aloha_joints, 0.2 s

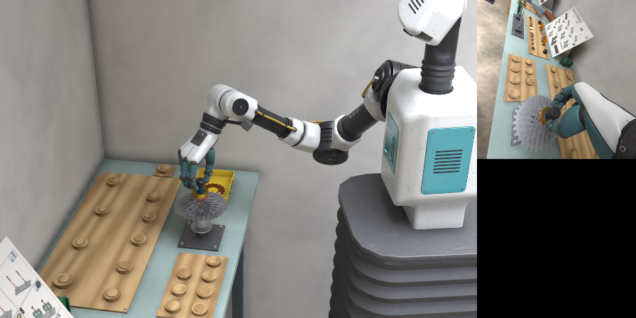R joints 18 34 112 56 -90 -23, 477 -298 174, 0 0 -100, 75 67 0, 29, tips 15 25 125, 24 69 125, 7 69 126, -10 40 67, -22 39 60. Torso joints 366. Base. Camera 495 1291 1208, -6 -85 -52, -100 7 0
[0.309, 0.593, 1.950, 0.975, -1.569, -0.398, 0.30, 0.015, 0.025, 0.125, 0.024, 0.069, 0.125, 0.007, 0.069, 0.126, -0.010, 0.040, 0.067, -0.022, 0.039, 0.060, 0.366, 0.000, 0.000, 0.000]

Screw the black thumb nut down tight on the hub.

[0.305, 0.595, 1.960, 0.976, -1.568, -0.391, 0.22, 0.015, 0.030, 0.125, 0.024, 0.065, 0.125, 0.007, 0.064, 0.125, -0.010, 0.040, 0.067, -0.021, 0.039, 0.060, 0.366, 0.000, 0.000, 0.000]
